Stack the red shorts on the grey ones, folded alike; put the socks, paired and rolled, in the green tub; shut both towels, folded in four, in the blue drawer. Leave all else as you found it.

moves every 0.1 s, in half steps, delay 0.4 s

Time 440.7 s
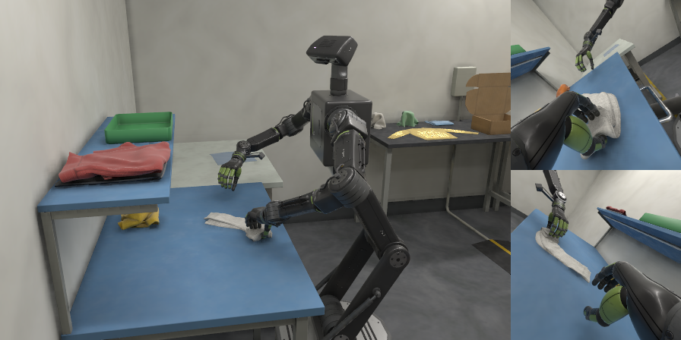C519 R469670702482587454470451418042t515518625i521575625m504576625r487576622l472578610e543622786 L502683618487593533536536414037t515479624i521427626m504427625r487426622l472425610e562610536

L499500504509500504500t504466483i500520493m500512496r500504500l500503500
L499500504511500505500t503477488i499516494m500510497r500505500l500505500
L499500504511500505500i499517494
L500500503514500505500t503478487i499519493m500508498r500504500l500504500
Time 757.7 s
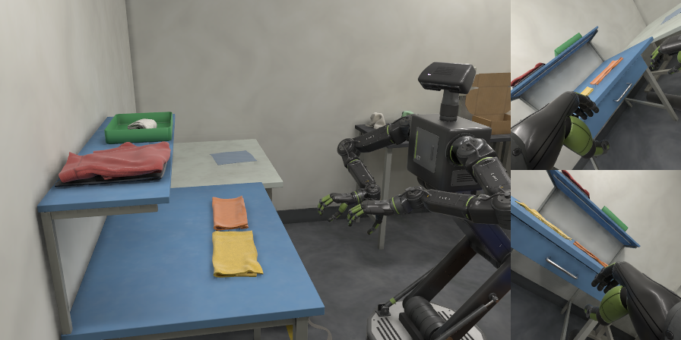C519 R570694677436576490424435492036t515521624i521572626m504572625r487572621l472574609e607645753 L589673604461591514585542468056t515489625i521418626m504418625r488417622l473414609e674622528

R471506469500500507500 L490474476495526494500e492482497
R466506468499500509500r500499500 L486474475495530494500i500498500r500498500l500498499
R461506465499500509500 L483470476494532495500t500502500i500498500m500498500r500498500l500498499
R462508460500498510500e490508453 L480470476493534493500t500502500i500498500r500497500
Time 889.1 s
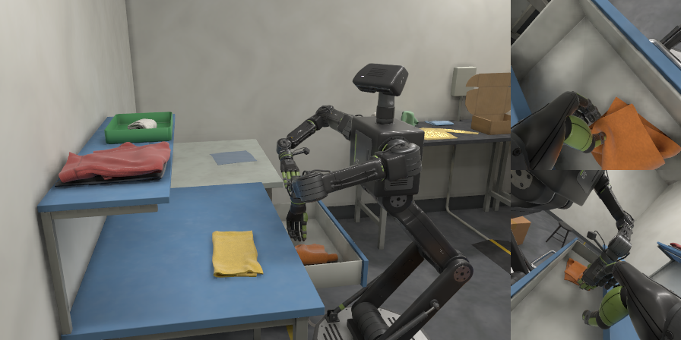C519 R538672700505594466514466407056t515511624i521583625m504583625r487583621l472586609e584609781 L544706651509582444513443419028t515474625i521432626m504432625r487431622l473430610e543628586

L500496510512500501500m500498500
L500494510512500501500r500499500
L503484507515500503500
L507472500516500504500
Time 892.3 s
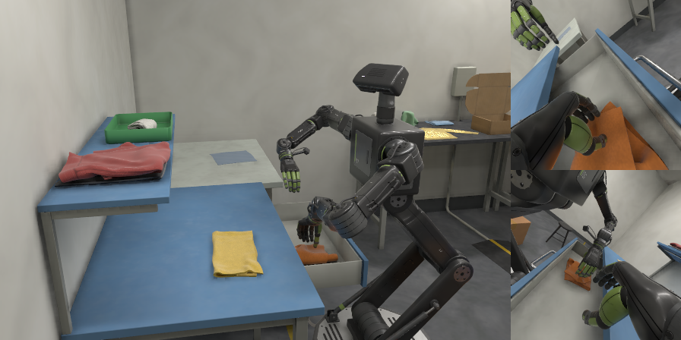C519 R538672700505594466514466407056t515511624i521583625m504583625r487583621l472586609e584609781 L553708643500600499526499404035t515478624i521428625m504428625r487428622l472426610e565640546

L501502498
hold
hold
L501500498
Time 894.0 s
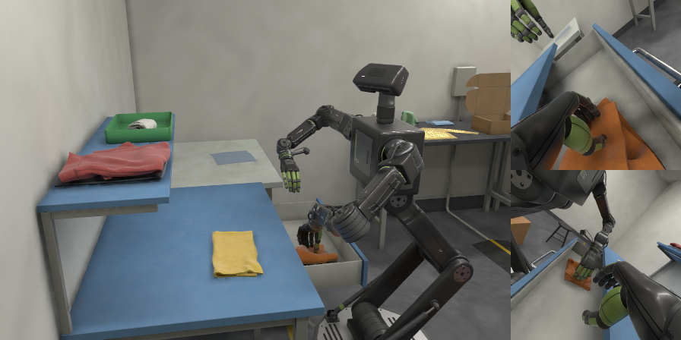C519 R538672700505594466514466407056t515511624i521583625m504583625r487583621l472586609e584609781 L553714642500600500526500404035t515478624i521429625m504428625r488427621l472426610e567643547

L501502498
L501504498i500499501
L503504500
Lt500501500r501501500
L501502498r501500500
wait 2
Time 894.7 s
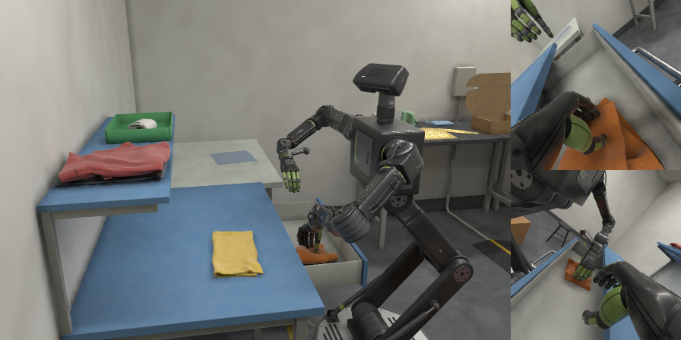C519 R538672700505594466514466407056t515511624i521583625m504583625r487583621l472586609e584609781 L553714642500600500527500404035t515478625i521428625m504428625r487427622l472426610e567643547

Li500498500m500500501
hold
hold
L501504498t500501499
Lt500502499i500498500
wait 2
Li500498500
Lt500501501m500499500
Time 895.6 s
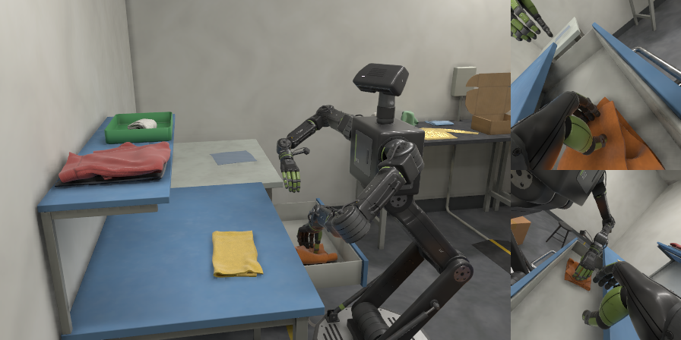C519 R538672700505594466514466407056t515511624i521583625m504583625r487583621l472586609e584609781 L553715642500600500527500404035t515478624i521428626m504428626r488428622l472426610e567643547

L502502497
L507502493500504500500m500499499
L512504487500506500500
L514504483500508500500
L516502482500508500500
L516502482500508500500
L514502483500508500500t500503500
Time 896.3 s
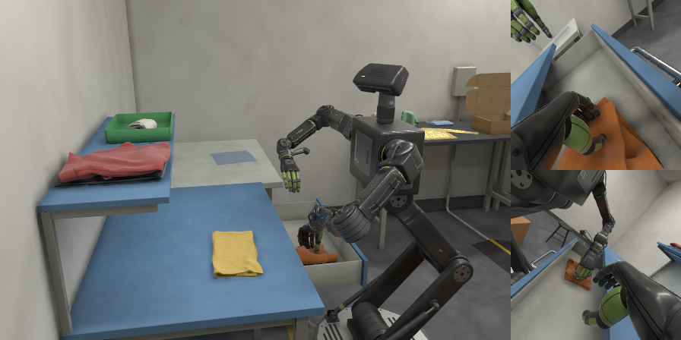C519 R538672700505594466514466407056t515511624i521583625m504583625r487583621l472586609e584609781 L554714642500600500525500403035t515477624i521427625m504427625r488428622l472426610e567643546

L514504483498508499500t500504501m500501501
L514504483498508499500i500500501
L513502482500508500500
L516504482500508500500
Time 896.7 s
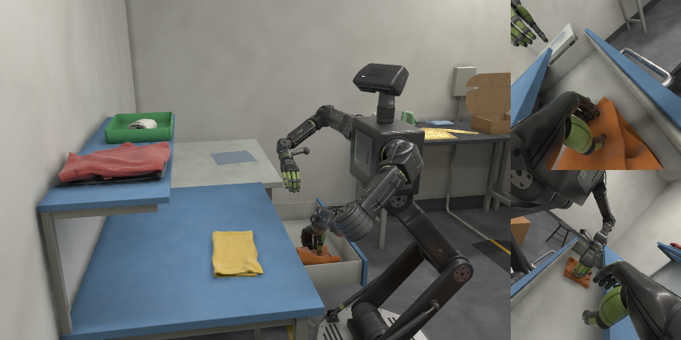C519 R538672700505594466514466407056t515511624i521583625m504583625r487583621l472586609e584609781 L557714639499600501519501402035t515477624i521427625m504427625r488428622l472426610e568640544

L516504482500508500500
L516504482500508500500i500499499
L516504482498508499500t501504500
L514504483498508499500
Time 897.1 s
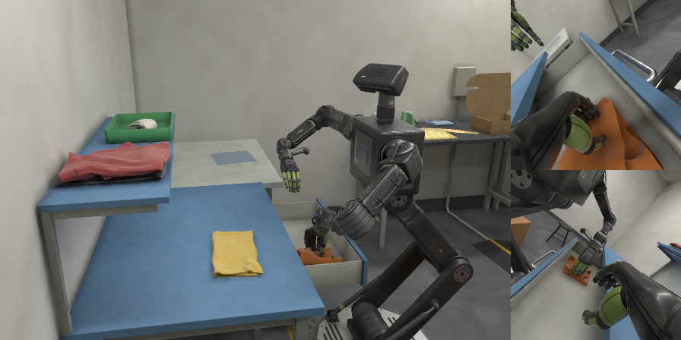C519 R538672700505594466514466407056t515511624i521583625m504583625r487583621l472586609e584609781 L559714636500600500513500401035t515478625i521428626m504428626r488428622l472426610e569638542

L514504483500508500500
L513500482500508500500e496480495
L509488487
L504472495t501505501i501498501m501499500r500498500l500498500
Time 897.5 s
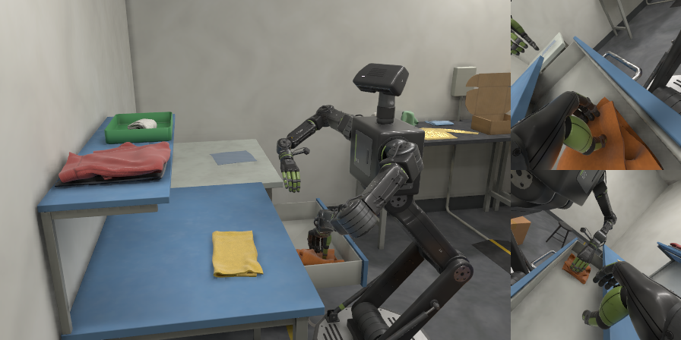C519 R538672700505594466514466407056t515511624i521583625m504583625r487583621l472586609e584609781 L562715632500600500507500400035t515478624i521428625m504428626r488428622l472426610e569635540

L493456500i501497501
L482444502t500502500m500497500r500497500l500497500
L477442501500498500500t499499500i500499500
L477446501t499499500i499498500m499497500r500498500l500497500
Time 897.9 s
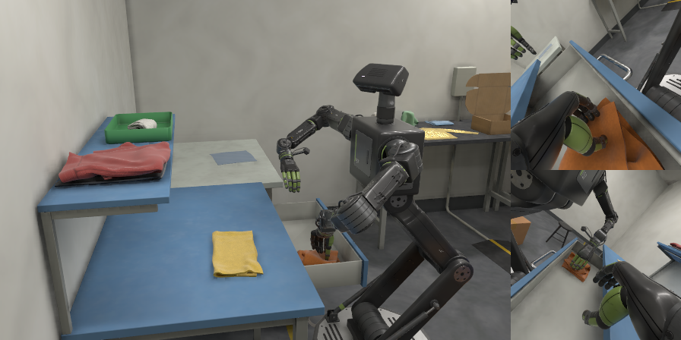C519 R538672700505594466514466407056t515511624i521583625m504583625r487583621l472586609e584609781 L564713630500600500503500400037t515480624i521428625m504428626r488428622l472426610e569631539

L469456502501498498500
L459468502t500501500i500498500m500498500r500498500l500498500
L454476502500498500500
L459478502
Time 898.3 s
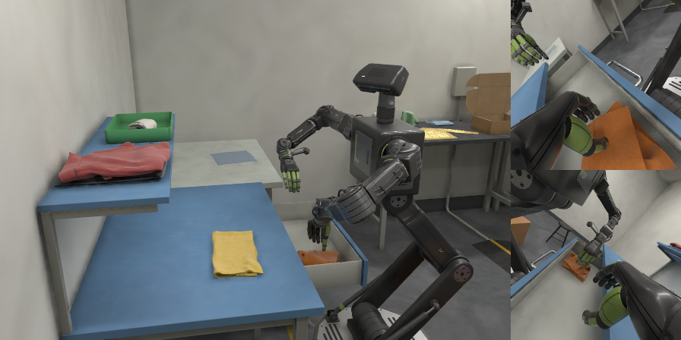C519 R538672700505594466514466407056t515511624i521583625m504583625r487583621l472586609e584609781 L560701630500600500504500400042t515483625i522425626m504425626r488425622l472423610e568624537

L474484501500498500500
Le495490504
hold
hold
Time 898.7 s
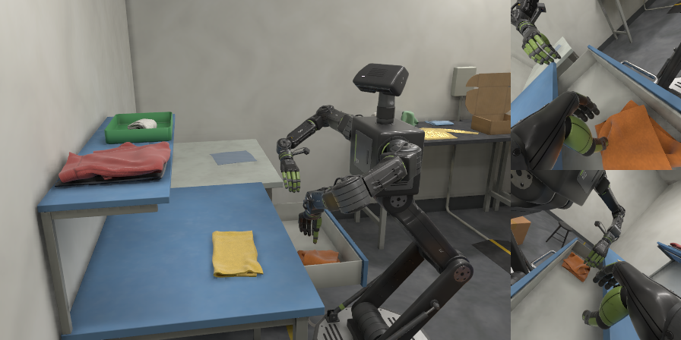C519 R538672700505594466514466407056t515511624i521583625m504583625r487583621l472586609e584609781 L551695631500600500505500400045t515483625i521423626m504423626r488423622l472421610e565616539

hold
hold
L489514505499498504500t500498500i500502500m500502500r500502500l500502500
L479530512500496507500t500495500i500505500m500505500r500505500l500503500
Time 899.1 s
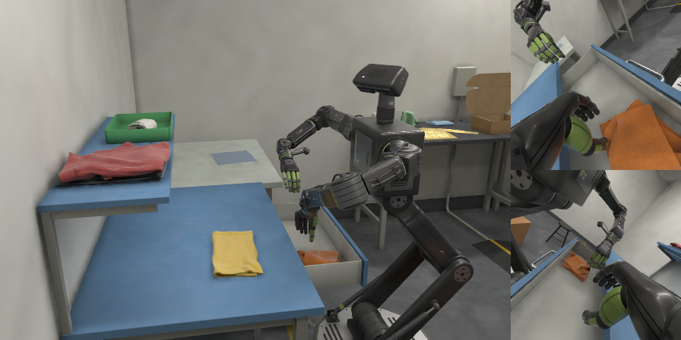C519 R538672700505594466514466407056t515511624i521583625m504583625r487583621l472586609e584609781 L548694631500600500506500400045t515483625i521423626m504423626r488423622l472421610e563614540

L479536512500494507500t501487498i499506499m500504499l500504500
L484536508500494507500t500496500i500504500m500504500r500504500
L490536503500496507500t501489498i500506499m500504499l500503500
L497538500501498506500t500503500i500501500m500501500
L500540500500498503500
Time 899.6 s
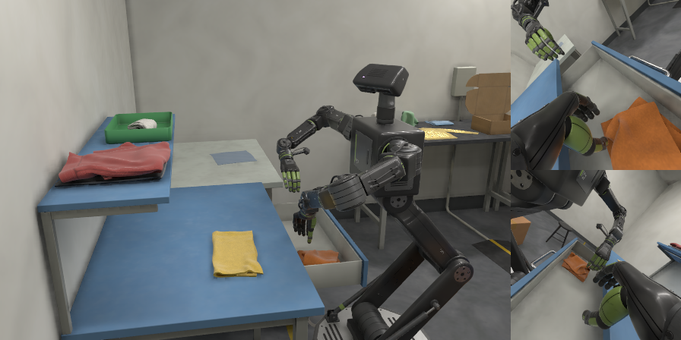C519 R538672700505594466514466407056t515511624i521583625m504583625r487583621l472586609e584609781 L546696632498600500507500400044t515483625i521424626m504424626r488423622l472422610e562617542

L501538498m500499500
L503522500
L501506498
hold
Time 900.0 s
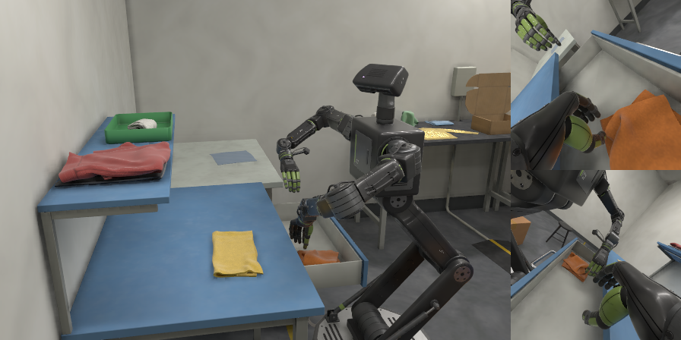C519 R538672700505594466514466407056t515511624i521583625m504583625r487583621l472586609e584609781 L543704634494600499511500401028t516473624i521431625m504429625r488428622l472426610e561624544

hold
L506502499
L506504499i500499500r500503500l500503500
L504502501t500496500i500502500m500501500r500506500l500506500
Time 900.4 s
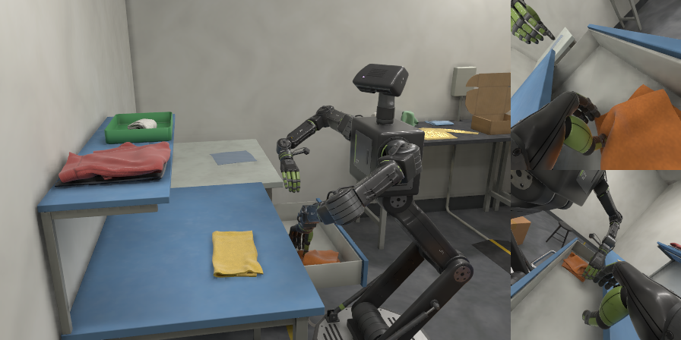C519 R538672700505594466514466407056t515511624i521583625m504583625r487583621l472586609e584609781 L543711634493600499511500401033t515477624i521430625m504429625r488428622l472426610e562628545

Lt500498500i500502500m500502500r500502500l500502500
Lt500495500m500501500r500503500l500503500
Lt500498500i500502500m500504500r499500500l500500499
L500498500t500497500m500501500r500503500l500503500
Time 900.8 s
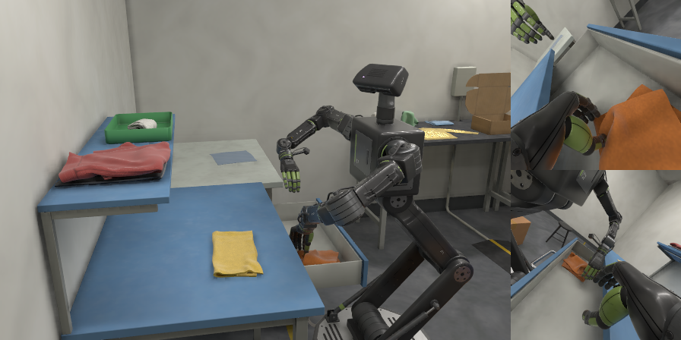C519 R538672700505594466514466407056t515511624i521583625m504583625r487583621l472586609e584609781 L543712634493600499511500401033t515477624i521429625m504429625r488430622l472428610e562629545

Lt499500500m500503500r500500499l500499500
Lt500495499i500502500m500501500r500503500l500503500
L503498500t500499500i500503500m500503500r500501500l500501500
Lt500497500i500501500m500501500r500503500l500504500
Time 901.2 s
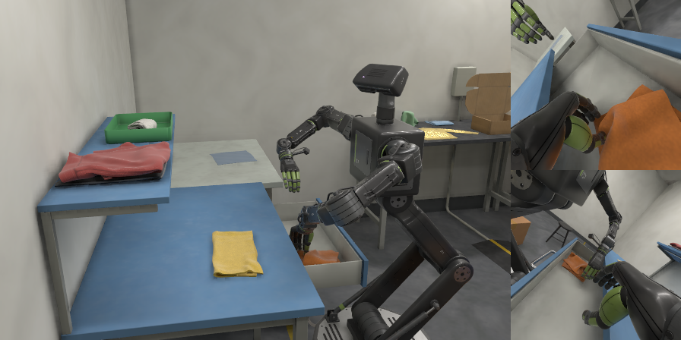C519 R538672700505594466514466407056t515511624i521583625m504583625r487583621l472586609e584609781 L544712634493600499511500401026t516473624i521432625m504432625r487433622l472431609e562629545

L502498501t500501501i500501500m500502500r500499500l501500500
Lt500496500i500502500r500504500l501504500
Lt500501500i500499500m500499500r499500500l500499500
Lt500495499i500503500m500501500r500504500l500504500
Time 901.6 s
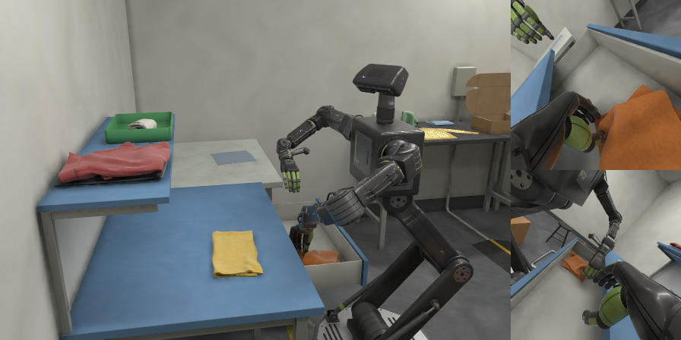C519 R538672700505594466514466407056t515511624i521583625m504583625r487583621l472586609e584609781 L543712635493600499511500401021t515470624i521435625m504434625r488435622l472433609e562629545

Lt499500500i500502500m500502500r500499500l500499500
Lt500495499m500501500r500503500l500503500
Lt501491497i500504498m500502499
Lt500499500i500501500m499500500r500504500l500504500
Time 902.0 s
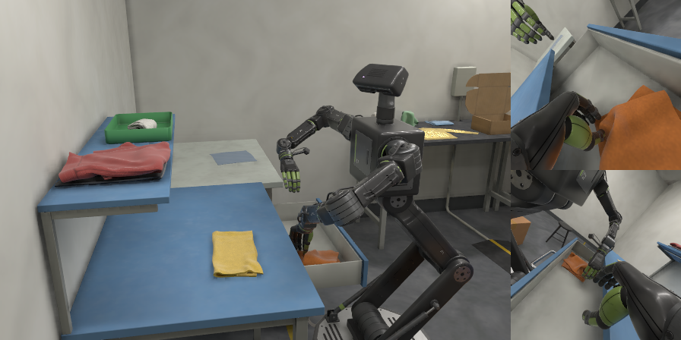C519 R538672700505594466514466407056t515511624i521583625m504583625r487583621l472586609e584609781 L543712635493600499511500401019t515469624i521436625m504435625r487437622l473436609e561629545

Lt500497500i500503500m500502500
L503498500t499505502i500497501m500499501r500501500l500501500
Lt500496499i500502499m500502499r500501500
Lt500501500i500501500m500501500r500501500l500501500
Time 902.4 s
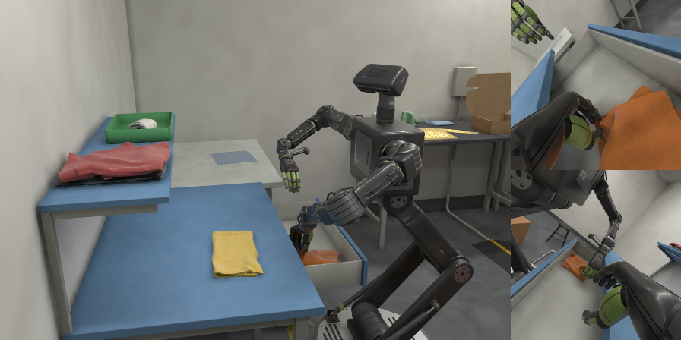C519 R538672700505594466514466407056t515511624i521583625m504583625r487583621l472586609e584609781 L543712635493600499511500401010t516463622i521439624m504436625r487440622l472438609e561629545

Lt501495499i500504500
Lt500503501i500497501m500499501r501500500l500500499
L500496500t500497500i500500499m500501500r501500500l500500499
Lt501491497i500503498m500503499r500501500l500501500
L501498498t501487496i500507498m500504499
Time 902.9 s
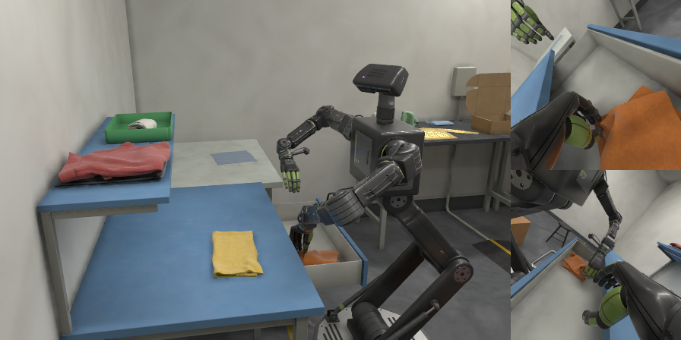C519 R538672700505594466514466407056t515511624i521583625m504583625r487583621l472586609e584609781 L543712635493600499511500401009t515463623i521440625m504438625r487442622l472440609e562629545

Lt499505501i500500501m500503500r499498500l500498501
Lt499504502i500496502m500499501r500500499l501500500
Lt500498500i499500500m500501500r500501500l500501500
Li500502499
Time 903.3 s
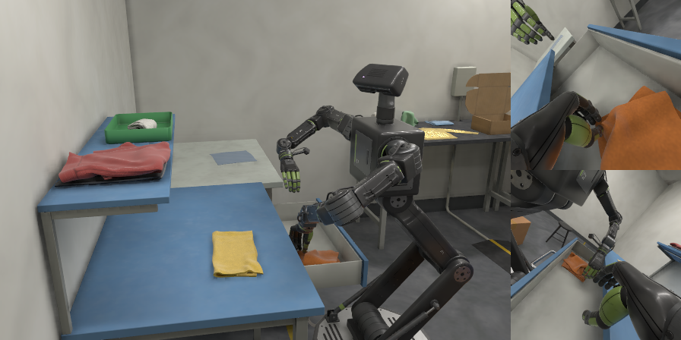C519 R538672700505594466514466407056t515511624i521583625m504583625r487583621l472586609e584609781 L543711635493600499511500401002t516458622i521442624m504439625r488443622l472441609e561629545

Lt500504501i500503500m500503500r500500501l499500500
L503498500t500503501i501500500m501500500r500502500l500502500
Lt499507502i500501501m500501500r500499500l500499500
Lt500498500i500499500r500502500l500502500
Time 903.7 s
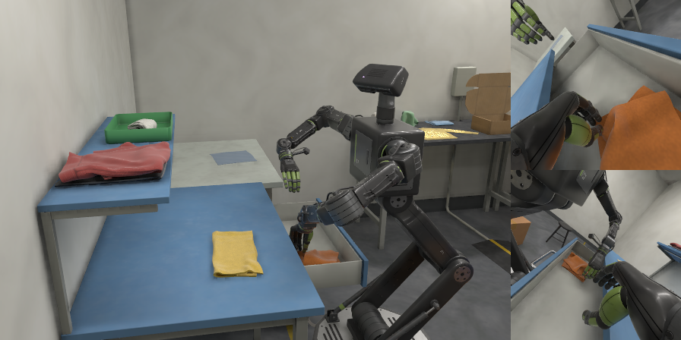C519 R538672700505594466514466407056t515511624i521583625m504583625r487583621l472586609e584609781 L543712635493600499511500401001t515458622i520441625m504441625r487443621l473441609e561629545

Lt501492497i500502499m500502499r500502500
Lt500502501i500499501m500499501r500501500l501500500
L501498498i500500501m500500501r500498500l501498500
Lt499507502
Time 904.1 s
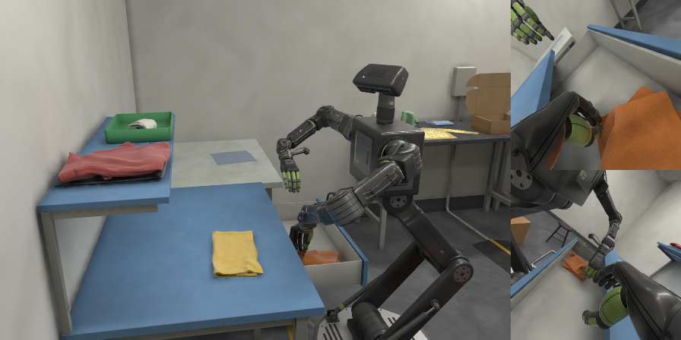C519 R538672700505594466514466407056t515511624i521583625m504583625r487583621l472586609e584609781 L543712635493600499511500401003t515461623i521443625m504442625r487444622l472442609e561629545

hold
hold
hold
L502496501488500499500t500502500i500498500m500498500r500498500l500498500
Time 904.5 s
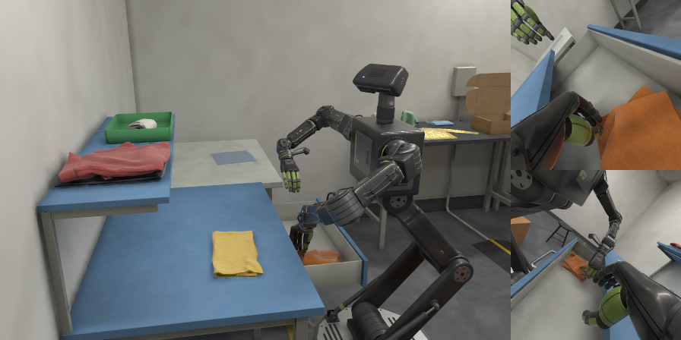C519 R538672700505594466514466407056t515511624i521583625m504583625r487583621l472586609e584609781 L543712635493600499511500401004t515461624i521442626m504442625r487444622l473441609e561629545

L502494501477500498500t500504500i500496500m500496500r500496500l500496500
L502494504474500498500t500504500
L502496504472500497500t500505500i500496500m500496500r500495500l500495500e465482541
L502494504472500497500i500497500m500497500
L502494504474500496500t500503500i500497500m500497500r500497500l500497500
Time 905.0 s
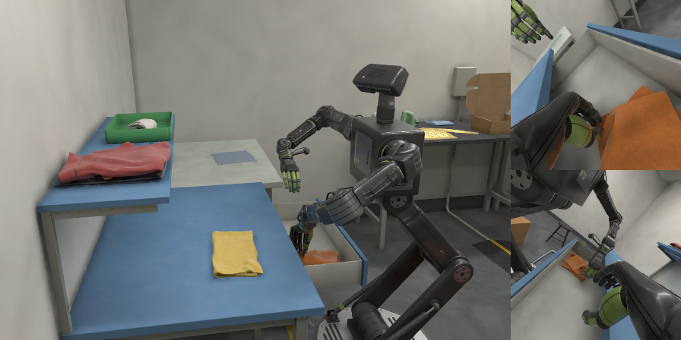C519 R538672700505594466514466407056t515511624i521583625m504583625r487583621l472586609e584609781 L543711635494600496511496401006t515463624i521443625m504443625r487442622l473440609e560629547

L503498502474500496500
L502500501474500498500t500502500i500498500m500498500r500498500l500498500
L500500503474500498500
L500502503475500497500t500502500i500498500m500498500
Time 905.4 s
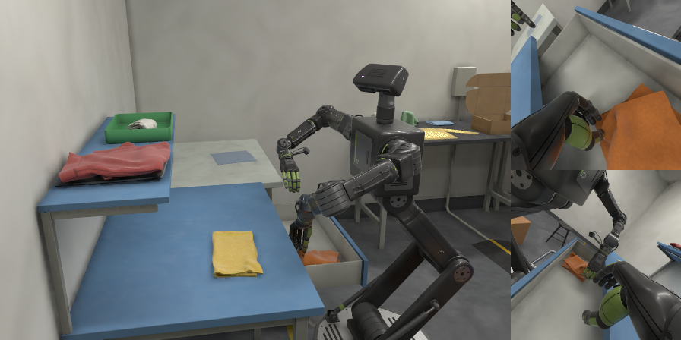C519 R538672700505594466514466407056t515511624i521583625m504583625r487583621l472586609e584609781 L543710635495597475511476404016t515469624i521438625m504438625r487437622l473435609e553626556

L502502504475500497500m500499500
L503502502475500497500
L502500497e495512524
L503498492496500499500e505516494
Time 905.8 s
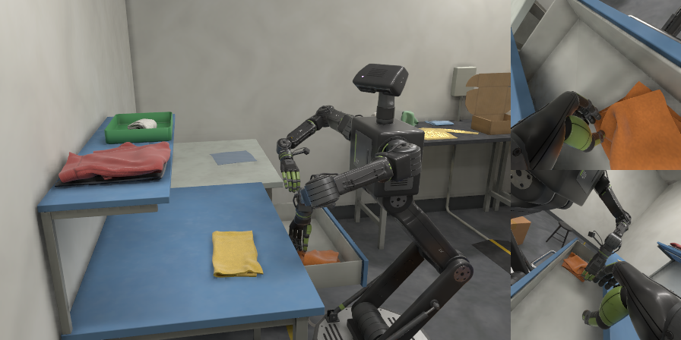C519 R538673700505594466514466407056t515511624i521583625m504583625r487583621l472586609e584609781 L543710635498590456510457410020t515471624i521435625m504435625r487435622l473433609e547623566

L504498488e505512489
L504498488
L503500490
L503500490
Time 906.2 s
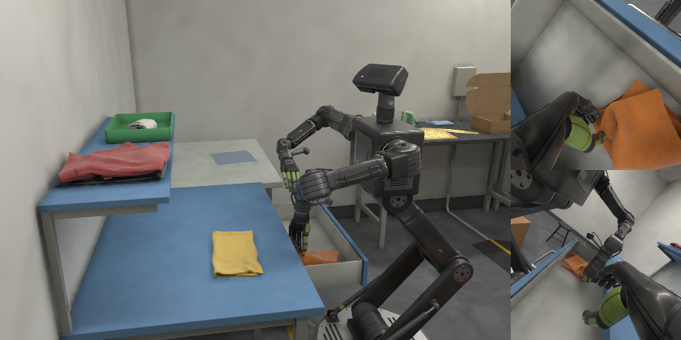C519 R538673700505594466514466407056t515511624i521583625m504583625r487583621l472586609e584609781 L543711635499582443509443418022t514472624i521434625m504434625r487434622l473432609e544624575

L503500490
L503498490
hold
hold
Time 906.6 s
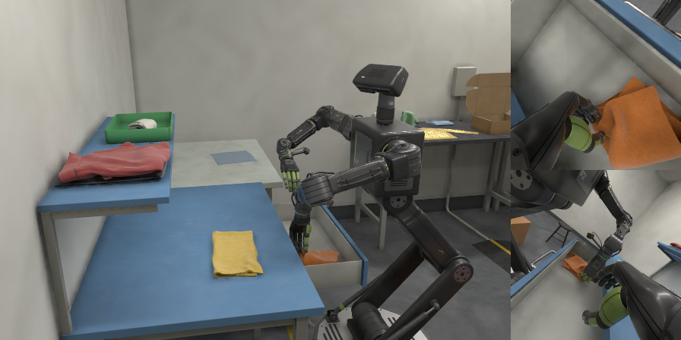C519 R538672700505594466514466407056t515511624i521583625m504583625r487583621l472586609e584609781 L544711633500582442509443419022t514472624i521434625m504434625r487434622l473432609e545625573

hold
L501498498502500501500t501501500i500499500m500499500r500499500l500499500
L502498494510504503500
L501498491522506504500t500502500i500499500m500498500r500498500l500498500
